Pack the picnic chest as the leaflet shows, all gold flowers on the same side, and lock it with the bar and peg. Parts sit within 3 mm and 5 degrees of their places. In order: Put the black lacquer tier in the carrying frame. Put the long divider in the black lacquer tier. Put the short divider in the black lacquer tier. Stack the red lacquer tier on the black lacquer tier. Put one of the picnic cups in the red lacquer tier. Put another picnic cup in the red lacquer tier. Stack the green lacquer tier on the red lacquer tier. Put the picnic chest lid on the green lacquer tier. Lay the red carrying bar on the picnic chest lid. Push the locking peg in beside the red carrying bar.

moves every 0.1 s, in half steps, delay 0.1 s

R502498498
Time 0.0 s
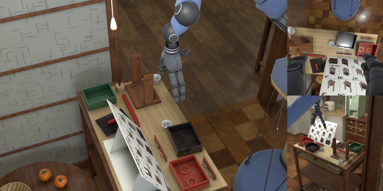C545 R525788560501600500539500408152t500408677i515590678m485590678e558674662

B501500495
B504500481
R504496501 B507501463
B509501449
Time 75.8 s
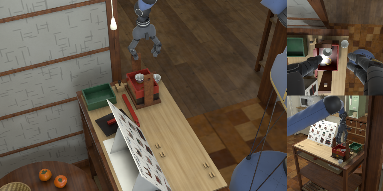C545 R501809640504600501595496530072t500452676i515546678m485546678e570696714

R552468543502546498500e546478542
R543494534502542498500e537484531
R531528522502538498500e514514530
R520556515502532498500e496538527
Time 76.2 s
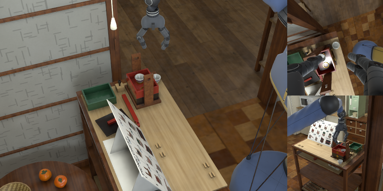C545 R511806650504600500600496494072t500452676i515546678m485546678e581693727

R511576507500518500500e484546516
R504578501500508500500
R502560500e479550511
R504540497
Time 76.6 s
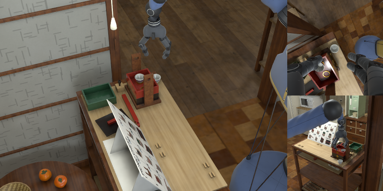C545 R512821651505600500599495484072t500452676i515546678m485546678e578700729

R504518497
hold
hold
R502518498
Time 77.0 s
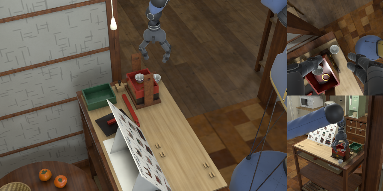C545 R513825651505600500599495485072t500452676i515546678m485546678e576704730

R502540498
R502550500
R502548500
R504548497
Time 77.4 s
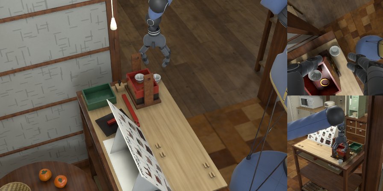C545 R512834651505600500599495485072t500452676i515546678m485546678e574708729

R503548495498498502500e488526500
R504548497e488528500
R504546497e489546510
R504548499e487560512
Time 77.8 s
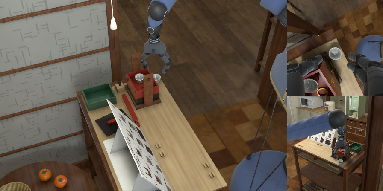C545 R513845650505600500599495486072t500452676i515546678m485546678e571714729

R502548500e487552506
R502542498
R501532496
R504516497
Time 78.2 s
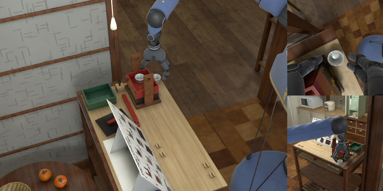C545 R513856651505600499599495485072t500452676i515546678m485546678e568723730

R504502497
hold
hold
Rt500504500i500496500m500496500
Rt500512500i500488500m500488500
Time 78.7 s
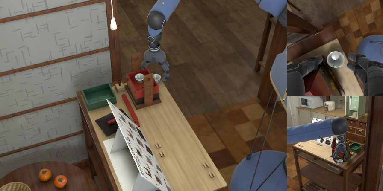C545 R513857650505600499599495486072t500452676i515546678m485546678e568725730

Rt500512500i500488500m500488500
Rt500512500i500488500m500488500
Rt500502500i500498500m500499500
Rt500504499i500496499m500497499
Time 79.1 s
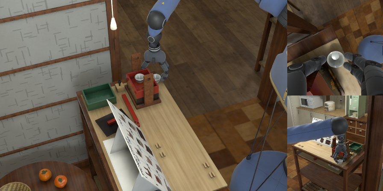C545 R513857650504600499599495486048t500464676i515534678m485534678e568725730

Rt500507498i500494498m500495498
hold
Rt500507499i500494499m500495500
Rm500495500
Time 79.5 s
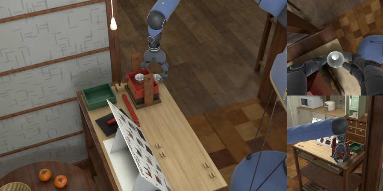C545 R513857650504600499599495486044t500466676i515533678m485532677e568725730

R502494498i500494499
R502482500i500493499
R504464499
R507434505
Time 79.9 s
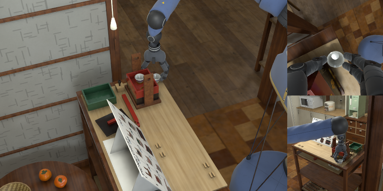C545 R513856651504600499599495486044t500466676i515533678m485532678e568724731

R512408511e528458516
R514396514502494500500e532450516
R516394514502488500500e532454514
R511402505502484500500e525458507
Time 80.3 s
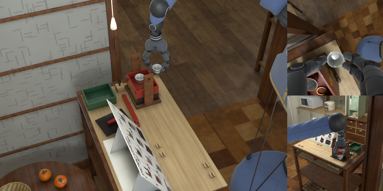C545 R515836653504600499599496489044t500466676i515533678m485532678e577713735

R503414492502482498500e511460492
R492426473502480498500e496460474
R484436458502478498500e484462460
R473444439500476500500e472466443
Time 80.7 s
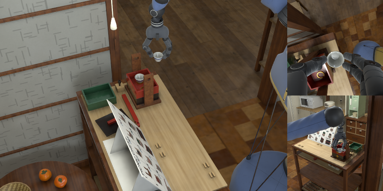C545 R515820651504600500600496501044t500466676i515533678m485532678e578706733

R467452424500474500500e467450424
R462458414500472500500e467438404
R459460409500472500500e464450402
R459464411500474500500
